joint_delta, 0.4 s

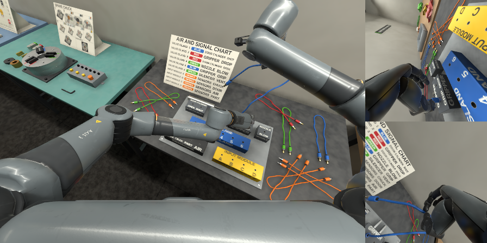R joints 48 63 -41 111 36 -102 58, 604 -315 364, -11 -32 -94, 93 -36 1, 0, tips 17 36 108, 24 53 110, 6 45 64, -14 43 56. L joints 61 9 -93 75 11 -19 12, 495 -276 122, 58 -25 -78, 25 96 -11, 41, tips 17 -18 124, 26 -75 125, 6 -76 125, -15 -76 121. Torso joints 773. Base. Head 0 57. Camera 120 0 714, 54 0 -84, 0 -100 0

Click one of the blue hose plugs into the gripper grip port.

R442476554530448502435500t501507497i499493495m500500500r500499501 L496571511641476422520501t500499500i500500500m500500501r500500500
